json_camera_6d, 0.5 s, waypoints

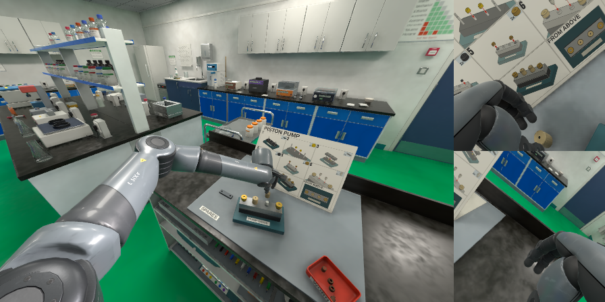R 556 233 313, -1 85 52, 59 -42 69, 56, tips 17 11 124, 27 83 125, 6 83 124, -16 83 121. L 197 172 705, -4 89 46, -62 34 -71, 30, tips 17 -24 124, 26 -70 125, 6 -70 124, -13 -41 67. Base. Camera 584, 0 -85 -52
{"right": {"position": [0.556, 0.233, 0.313], "rotation": [-0.804, -0.317, 0.503, 0.594, -0.415, 0.689], "gripper": 0.056, "thumb": [0.017, 0.011, 0.124], "index": [0.027, 0.083, 0.125], "middle": [0.006, 0.083, 0.124], "ring": [-0.016, 0.083, 0.121]}, "left": {"position": [0.197, 0.172, 0.705], "rotation": [0.783, 0.316, -0.536, -0.621, 0.337, -0.708], "gripper": 0.030, "thumb": [0.017, -0.024, 0.124], "index": [0.026, -0.070, 0.125], "middle": [0.006, -0.070, 0.124], "ring": [-0.013, -0.041, 0.067]}, "base": [0.000, 0.000, 0.000]}

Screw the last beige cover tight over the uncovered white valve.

{"right": {"position": [0.556, 0.233, 0.313], "rotation": [-0.804, -0.317, 0.503, 0.594, -0.415, 0.689], "gripper": 0.056, "thumb": [0.017, 0.011, 0.124], "index": [0.027, 0.082, 0.125], "middle": [0.006, 0.083, 0.124], "ring": [-0.015, 0.084, 0.121]}, "left": {"position": [0.198, 0.192, 0.715], "rotation": [0.788, 0.315, -0.529, -0.614, 0.333, -0.716], "gripper": 0.030, "thumb": [0.017, -0.026, 0.124], "index": [0.025, -0.068, 0.125], "middle": [0.006, -0.069, 0.124], "ring": [-0.013, -0.041, 0.066]}, "base": [0.000, 0.000, 0.000]}
